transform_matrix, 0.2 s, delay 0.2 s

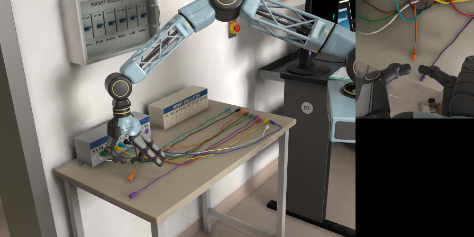R 835 218 69, -6 7 -100, -100 -6 5, 16, tips 0 -21 158, 30 123 159, 0 18 160, -30 123 158. Base. Camera 259 1490 799, 27 -88 -38, -96 -27 -6
matrix: 0.053 -0.997 -0.056 0.835 -0.996 -0.056 0.069 0.218 -0.072 0.052 -0.996 0.069; gripper: 0.016; thumb: 0.000 -0.021 0.158; index: 0.030 0.123 0.159; middle: 0.000 0.018 0.160; ring: -0.030 0.123 0.158
base: 0.000 0.000 0.000

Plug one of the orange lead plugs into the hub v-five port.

matrix: 0.043 -0.998 -0.055 0.834 -0.996 -0.047 0.071 0.215 -0.073 0.052 -0.996 0.059; index: 0.030 0.125 0.157; middle: 0.000 0.019 0.160; ring: -0.030 0.125 0.157
